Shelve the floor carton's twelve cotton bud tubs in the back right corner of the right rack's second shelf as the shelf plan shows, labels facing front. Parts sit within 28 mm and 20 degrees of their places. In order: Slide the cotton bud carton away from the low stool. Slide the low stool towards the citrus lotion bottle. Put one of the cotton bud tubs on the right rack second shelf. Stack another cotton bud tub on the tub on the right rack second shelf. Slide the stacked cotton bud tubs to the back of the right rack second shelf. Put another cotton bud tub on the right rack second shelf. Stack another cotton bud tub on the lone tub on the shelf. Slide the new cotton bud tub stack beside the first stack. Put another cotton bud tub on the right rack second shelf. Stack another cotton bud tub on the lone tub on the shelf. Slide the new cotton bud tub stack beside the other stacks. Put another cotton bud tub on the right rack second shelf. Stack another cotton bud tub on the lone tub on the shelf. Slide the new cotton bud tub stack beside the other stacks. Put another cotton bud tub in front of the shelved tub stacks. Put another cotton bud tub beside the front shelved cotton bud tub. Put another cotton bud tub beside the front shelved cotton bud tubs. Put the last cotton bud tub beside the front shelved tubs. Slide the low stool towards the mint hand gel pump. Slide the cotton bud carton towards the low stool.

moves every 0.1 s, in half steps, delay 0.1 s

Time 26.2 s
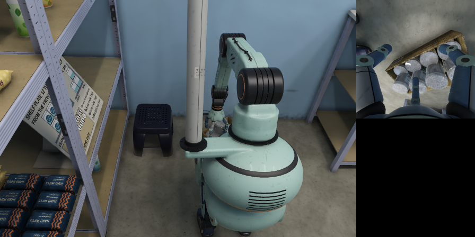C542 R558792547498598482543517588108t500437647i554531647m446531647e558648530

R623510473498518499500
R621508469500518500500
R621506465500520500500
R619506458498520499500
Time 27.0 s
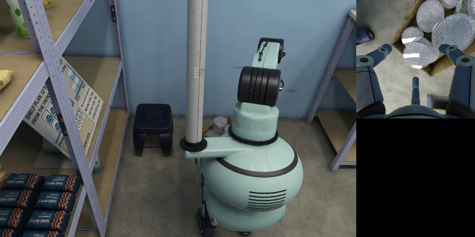C542 R611795530492598483567518572108t500437647i554531647m446531647e597650524

R610494440502518497500
R609490437504520498500
R607488433505520496500
R605486429503520495500
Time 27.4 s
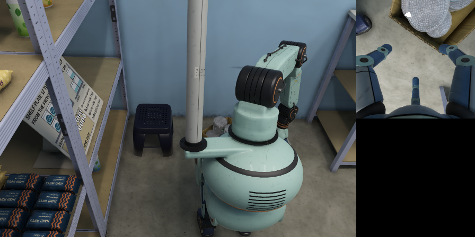C542 R635793516491599487578515561108t500437647i554531647m446531647e615648515

R602484427503520495500
R599480423505520496500
R597480419506520495500
R591480417505520493500
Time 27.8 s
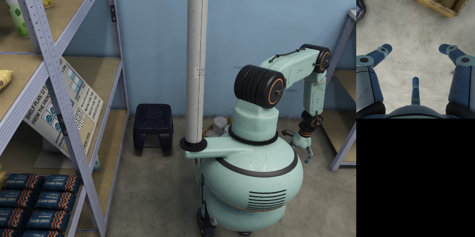C542 R657789499492599492587511549108t500437647i554531647m446531647e632645502

R586480414505520493500
R585484408505520493500
R580492405506520492500
R571506408504518491500
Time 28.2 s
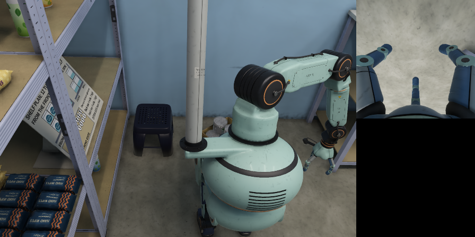C542 R676785480496600497594505535108t500437647i554531647m446531647e644642486

R554522421503516492500
R534532451
R512532479499504497500
R502520494
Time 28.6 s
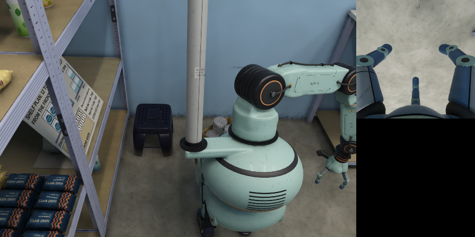C542 R686790466499600500596501526108t500438647i554531647m446531647e651648471

R501508498
hold
hold
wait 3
R501498503
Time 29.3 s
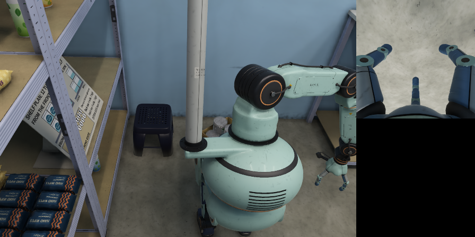C542 R686792465500600500597500526108t500438647i554531647m446531647e651650471

hold
hold
hold
B500500502
B500500510
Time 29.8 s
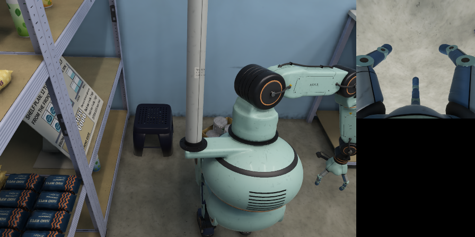C542 R686792466500600500597500526108t500438647i554531647m446531647e651650471

B500500520
B500500531
B500500540
B500500549
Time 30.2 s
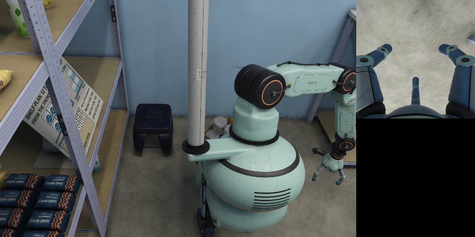C542 R684792474500600500595500532108t500438647i554531647m446531647e649650476

B500500557
B500500563
B500500569
B500500574
